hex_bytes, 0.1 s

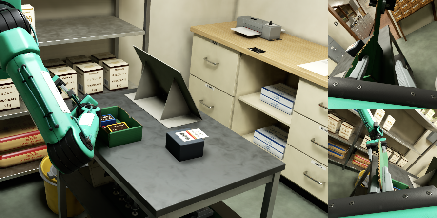R -297 725 1586, -41 15 90, 63 -66 40, 2. L -380 796 1765, 67 20 -72, -63 66 -40, 59. Base. Camera 1763, 3 42 91, 100 -6 0

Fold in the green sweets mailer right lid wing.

800800800800800800FFF8307CF89780080080075A800800800
